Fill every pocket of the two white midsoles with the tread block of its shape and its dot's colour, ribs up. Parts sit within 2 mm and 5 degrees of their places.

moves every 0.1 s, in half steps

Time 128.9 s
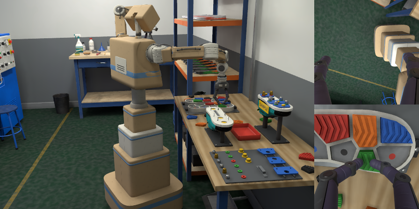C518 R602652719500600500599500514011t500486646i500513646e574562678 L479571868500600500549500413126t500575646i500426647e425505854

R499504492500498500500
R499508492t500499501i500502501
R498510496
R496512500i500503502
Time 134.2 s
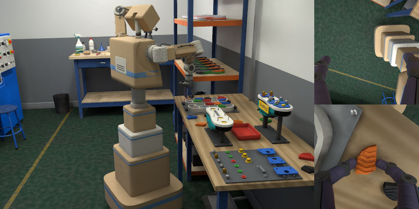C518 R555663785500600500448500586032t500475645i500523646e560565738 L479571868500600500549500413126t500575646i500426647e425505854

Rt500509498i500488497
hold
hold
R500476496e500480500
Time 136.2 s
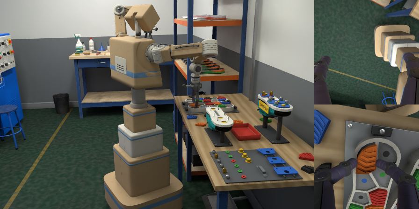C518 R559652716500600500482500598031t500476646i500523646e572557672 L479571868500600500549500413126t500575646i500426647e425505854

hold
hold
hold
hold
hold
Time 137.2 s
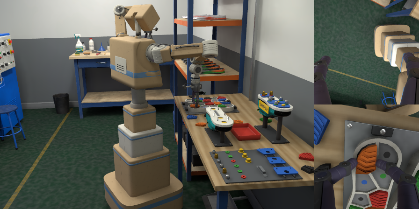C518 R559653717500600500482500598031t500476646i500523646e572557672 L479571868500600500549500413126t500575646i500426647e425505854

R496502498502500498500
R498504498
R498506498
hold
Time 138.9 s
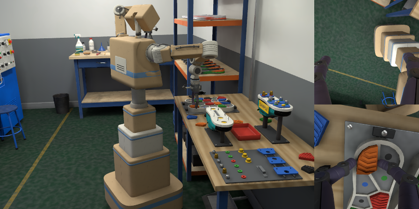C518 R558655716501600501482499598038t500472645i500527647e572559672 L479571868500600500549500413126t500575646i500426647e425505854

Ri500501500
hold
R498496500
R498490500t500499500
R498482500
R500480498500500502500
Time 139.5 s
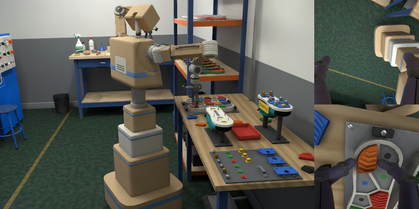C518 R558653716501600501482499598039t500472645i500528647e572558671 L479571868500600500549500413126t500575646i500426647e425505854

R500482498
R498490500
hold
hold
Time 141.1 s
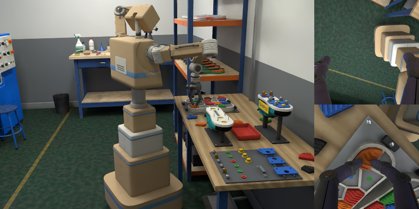C518 R558651716500600500430499571013t500485646i500515647e571556671 L479571868500600500549500413126t500575646i500426647e426505854

R498512498
R500514500
R502514502
R498514498500500500500i500501500
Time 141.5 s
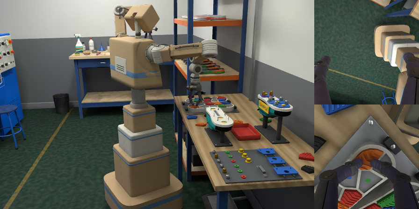C518 R558652716500600500428500569012t500485646i500514646e572557672 L479571868500600500549500413126t500575646i500426647e426505854

R496516494t500499500
R496518496i500501501
R498522498i500501501
Rt500504500i500494499
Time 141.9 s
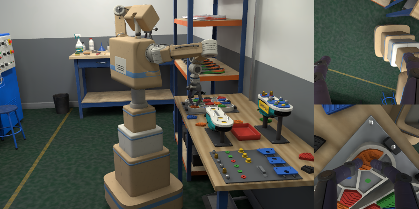C518 R558653716501600500427501569013t500485645i500514645e572557672 L479571868500600500549500413126t500575646i500426647e426505854

Rt500510497i500486495
Rt500516494i500477490
Rt500516494i500479490
R492514503t500510497i500488494
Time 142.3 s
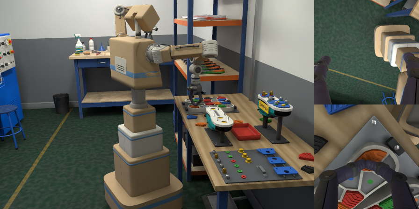C518 R559654716501600499427501569000t500492641i500503641e572558672 L480571868500600500549500413126t500575646i500426647e426505854

R490500505t500502500i500498498
R490486507t500486504i500516504
R496480522t500476504i500529505
R499478542502496500500t500477503i500528504
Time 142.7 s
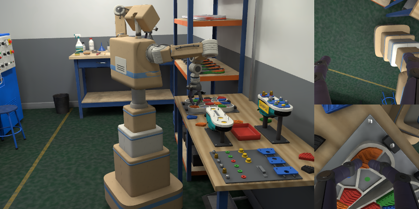C518 R558652717500600500428500569009t500484644i500510643e572556674 L480571868500600500549500413126t500575646i500426647e426505854

R504484574502486498500i500518502
R506490600504476498500t500495500
R505494616508466495500e508490602
R505496618510458495500
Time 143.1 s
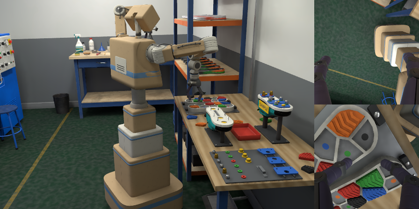C518 R560649738502600503417500556051t500466646i500533647e574554692 L480571868500600500549500413126t500575646i500426647e426505854

R505496618510454495500
R505498618510454495500
R507498618512454495500
R509498618512454497500
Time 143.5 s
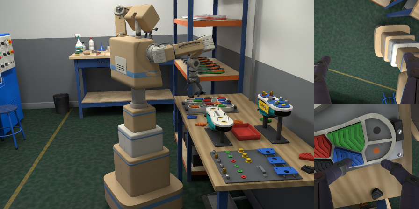C518 R561649765502599510403500524051t500466646i500533647e572555712 L479571868500600500549500413126t500575646i500426647e425505854

R509498620512454497500e474504580
R509498616512454499500e470504577
R509502612512460499500
R508510606510466499500
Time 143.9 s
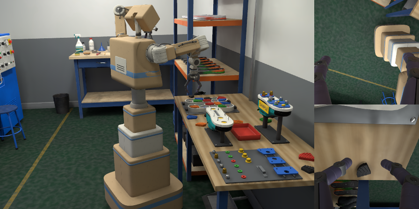C518 R562650791497598517400499491051t500466646i500533647e565557729 L479571868500600500549500413126t500575646i500426647e425505854

R507520588508476499500
R505530562506488498500
R503534536504496498500
R501530512
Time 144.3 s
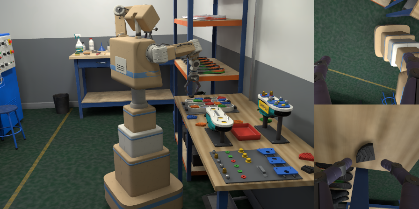C518 R563656806495598520402499479051t500466646i500533647e557564742 L479571868500600500549500413126t500575646i500426647e425505854

R500520502
hold
hold
hold
hold
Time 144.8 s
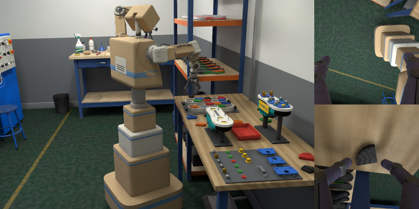C518 R563659807496598520402500479051t500466646i500533647e556566743 L479571868500600500549500413126t500575646i500426647e425505854

hold
R500496494
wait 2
R500498496
hold
Rt500505500i500495500
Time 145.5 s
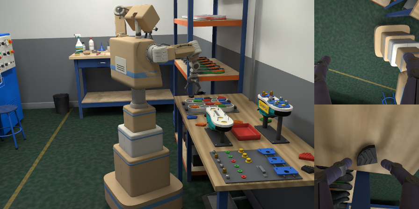C518 R563659807496598520402500479051t500466646i500533647e557566743 L479571868500600500549500413126t500575646i500426647e425505854

R498506496500502500500
R496516498500504500500t500505500i500495500
R496518498t500505500i500495500
R498514498t500505500i500495500
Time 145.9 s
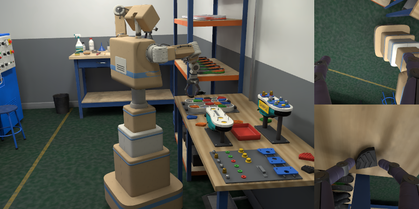C518 R563662807496598520402500481040t500472646i500528647e556568743 L479571868500600500549500413126t500575646i500426647e425505854

Rt500505500i500495500
R498500496t500501500i500499500
Rt500503499i500494498
Rt500507498i500489497
Rt500508498i500488497
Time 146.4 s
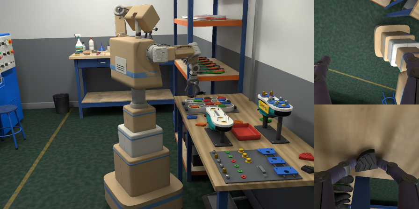C518 R563663807496598520402500481035t500474646i500525646e556569743 L479571868500600500549500413126t500575646i500426647e425505854

Rt500509498i500488497
R500494496i500488497
R499476492500498500500
R501454482500492500500i500487496
R499444458500472500500t500509497
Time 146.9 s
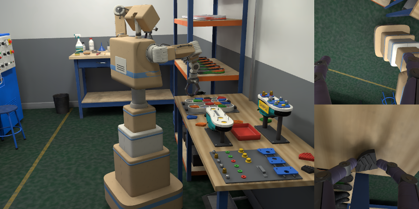C518 R563658805496598520402500479033t500475646i500525646e558565741 L479571868500600500549500413126t500575646i500426647e425505854

R495446436500448500500
R494460426500430502500
R495476428500420502500e515458465
R493486430500416500500
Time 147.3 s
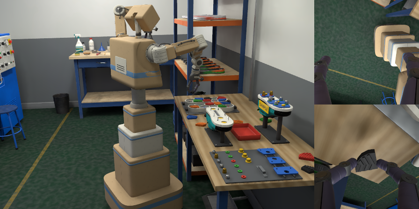C518 R562650793488598517419500442033t500475646i500525646e564554730 L479571868500600500549500413126t500575646i500426647e425505854

R493492430498416500500
R493496430498414500500e507486481
R493496430500414500500e509498481
R491498431500416500500e509500481
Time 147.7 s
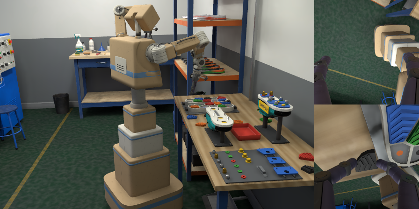C518 R560649776480598505478500403033t500475646i500525646e566550725 L479571868500600500549500413126t500575646i500426647e425505854

R491498433500418500500e503496490
R491498431498414500500e503494490
R491498433498414500500e503494490
R491498433500414500500e503494488
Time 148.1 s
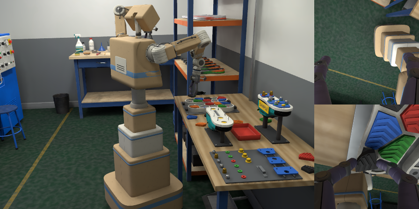C518 R559649761481598492540500408033t500475646i500525646e568548721 L479571868500600500549500413126t500575646i500426647e425505854

R491496433500416500500e507496481
R489498431500416500500e505492482
R489498429500416500500e503492482
R488498425498416500500e508494471
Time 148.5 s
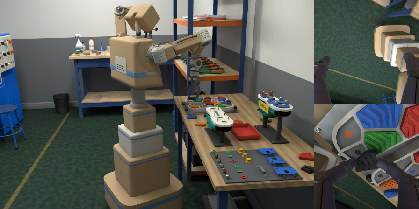C518 R557649746490598482587500450033t500475646i500525646e569546716 L479571868500600500549500413126t500575646i500426647e425505854

R488500423498422500500
R488504423500440502500
R491506429500462500500e514514453
R494514450498480500500e514524469
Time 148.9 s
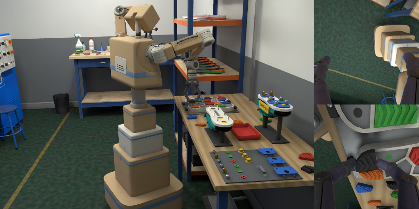C518 R555650730499598480600500493033t500475646i500525646e571546707 L479571868500600500549500413126t500575646i500426647e425505854

R496520472e509524487
R497512488
hold
hold
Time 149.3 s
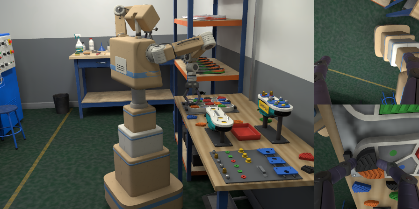C518 R555653727499598479600500496033t500475646i500525646e573549705 L479571868500600500549500413126t500575646i500426647e425505854

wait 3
R498500500
hold
R498498500
hold
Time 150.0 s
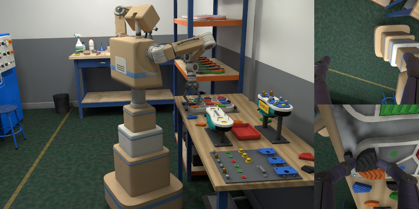C518 R555653727499598479600500496033t500475646i500525646e573550705 L479571868500600500549500413126t500575646i500426647e425505854

hold
R498502498502500500500
R498506498
hold
R500500498
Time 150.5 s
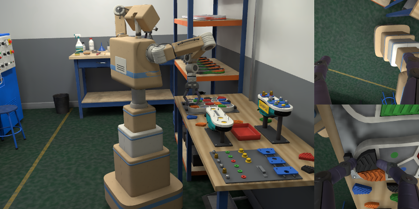C518 R555654727499598479600500496033t500475646i500524646e573550705 L479571868500600500549500413126t500575646i500426647e425505854

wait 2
Rt500507498i500490498
Rt500502499i500497499
Rt500499500i500501500
Rt500497500i500503500
Ri500503500
R498498498
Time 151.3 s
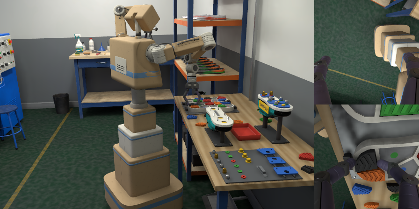C518 R555655727499598479600500496039t500472646i500527646e573550705 L479571868500600500549500413126t500575646i500426647e425505854

Rt500499500
Ri500501500
R498496498502500500500
R498488496512500499500e503502466
R500482494522500498500e508506427
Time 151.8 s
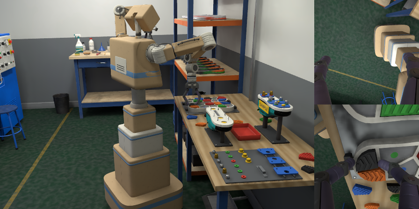C518 R555654727499599483600500496041t500471646i500528646e573550702 L479571868500600500549500413126t500575646i500426647e425505854

R499482492528500498500e504506415
R498484494526500498500e500504420
R498488498516500499500
hold
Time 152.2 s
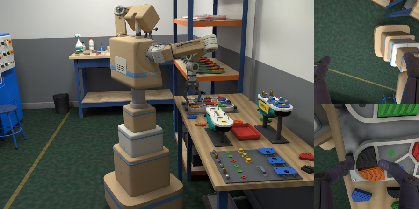C518 R555651726501600500600499496041t500471646i500528646e574551687 L479571867500600500549500413126t500575646i500426647e425505854

hold
hold
R498498496t500506500i500495500
Rt500512500i500489500
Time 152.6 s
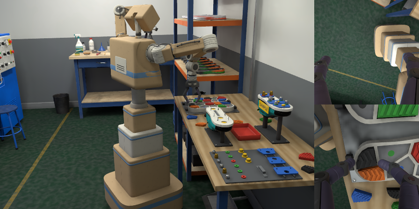C518 R555651727501600500600499496039t500472646i500527646e574551686 L479571868500600500549500413126t500575646i500426647e425505854

R500496496t500512500i500489500
R500496498500500502500t500501500i500499500
R500498498t500508497i500487496
R500500498t500503500i500496500
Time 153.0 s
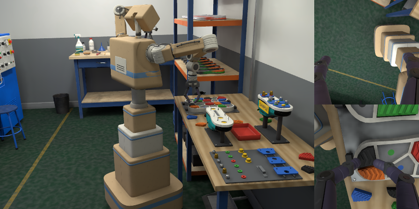C518 R555650726500600500600500496019t500482645i500518646e573551685 L479571868500600500549500413126t500575646i500426647e425505854

R498502496
R498502498t500503499i500495498
R498508498t500515493i500478490
R498512500t500503499i500495499
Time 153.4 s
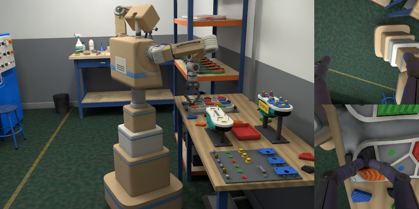C518 R555652726499600500600501496000t500491643i500507643e574552685 L479571868500600500549500413126t500575646i500426647e425505854

R498510502t500506498i500492497
R498508504t500493504i500509505
R500508498t500491504
R499510492t500489505i500508503
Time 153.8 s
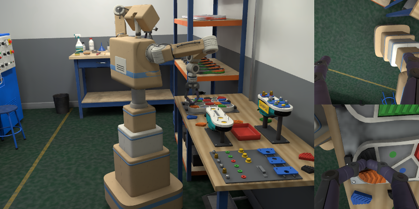C518 R555653726500600500600500496000t500492643i500507644e574553686 L479571868500600500549500413126t500575646i500426647e426505854

R498514494t500488505i500509503
R498518496t500487506i500510504
Rt500485506i500511504
Rt500483507i500512505
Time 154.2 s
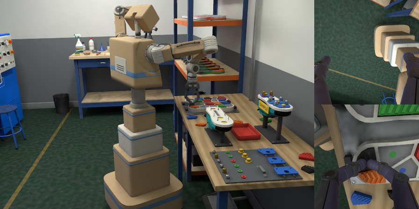C518 R555653726500600500600500496000t500492642i500508643e574554685 L479571868500600500549500413126t500575646i500426647e426505854

Rt500482507i500514505
Rt500480508i500515506
R498514496t500473507i500523506
R498496496t500461505i500534504
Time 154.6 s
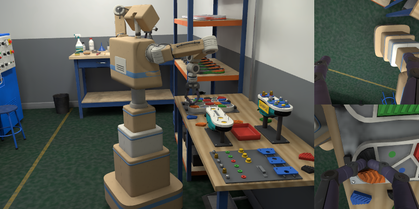C518 R555653726500600500600500496003t500490643i500510644e574553685 L479571868500600500549500413126t500575646i500426647e426505854

R496480496t500459504i500536504
R498482498t500481500i500522501
Rt500509499i500497499
Rt500517498i500487498
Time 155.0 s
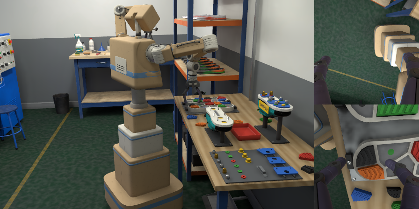C518 R555650726499600500600501496071t500454648i500542648e574551685 L480571868500600500549500413126t500575646i500426647e425505854

Rt500514498
R498498500t500507499i500493499
hold
hold
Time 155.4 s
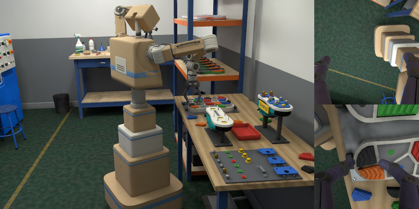C518 R555650726500600500600500496041t500471646i500529647e574551685 L479571868500600500549500413126t500575646i500426647e425505854

hold
hold
R502484494500502500500t500492500i500507500
R505472488500508500500
R516480467500530500500
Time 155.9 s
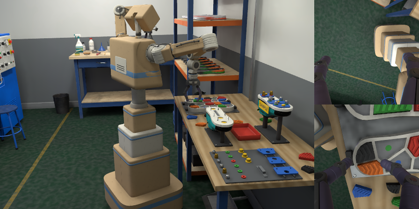C518 R556647724500600500600500491052t500465646i500534647e573550683 L479571868500600500549500413126t500575646i500426647e425505854

R526494448500554500500t500498500e485500435
R528500444500574500500e483504435
R526502450500588500500
R523504454500592498500
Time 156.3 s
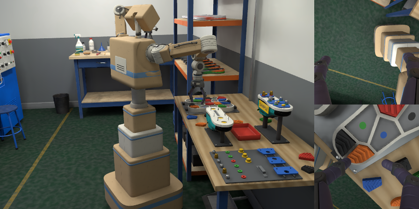C518 R562647713499600501578501437054t500464646i500535646e569551668 L479571868500600500549500413126t500575646i500426647e425505854

R521504456498592498500
R523502456498594500500
R523502456500594500500e479510457
R523504456500592500500e479510463
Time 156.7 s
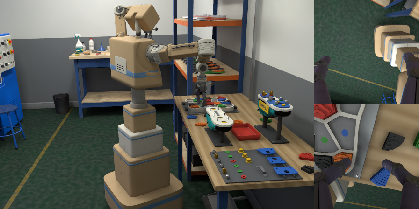C518 R567649704500600501519501402054t500464646i500535646e565554657 L480571868500600500549500413126t500575646i500426647e425505854

R523504456498594500500e479512461
R521504454498594500500e479516467
R521502456500592498500e478516470
R521502456500594498500
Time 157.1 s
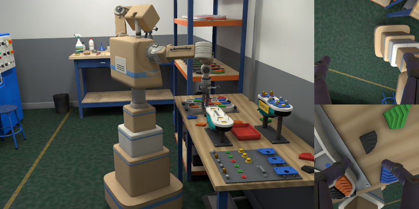C518 R573650694500600500450500414054t500464646i500535646e560557649 L480571868500600500549500413126t500575646i500426647e425505854

R521504456498594500500
R523502458498592500500
R523504458500592500500
R521506456500592498500
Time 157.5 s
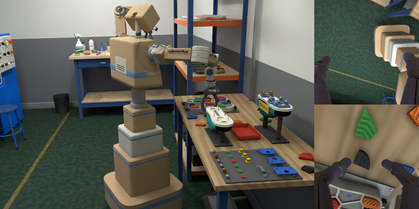C518 R577651686499600501409500459054t500464646i500535646e555561642 L480571868500600500549500413126t500575646i500426647e426505854

R522508452498590498500
R526514448498576500500
R524518452500552500500
R516524469500528498500
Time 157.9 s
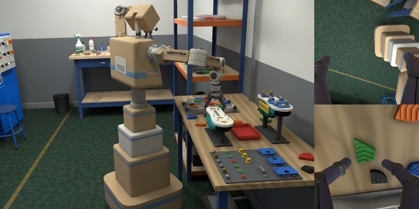C518 R584655674499600501401499516054t500464646i500535646e551565639 L480571867500600500549500413126t500575646i500426647e426505854

R505526488
R500516498
R498504500500500500500
hold
